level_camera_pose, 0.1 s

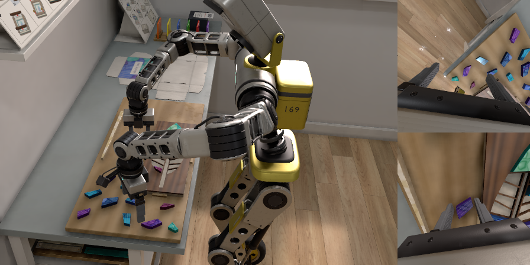R -189 1049 1353, 0 100 0, 100 0 6, 49. L -154 925 889, 0 100 -1, -45 1 89, 110. Base. Camera 1097, 2 60 80, 100 -3 0
R453762588500600500600500506049 L461731472500600499455501589110 B500500500

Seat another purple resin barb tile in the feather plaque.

R453764588500600500600500506049
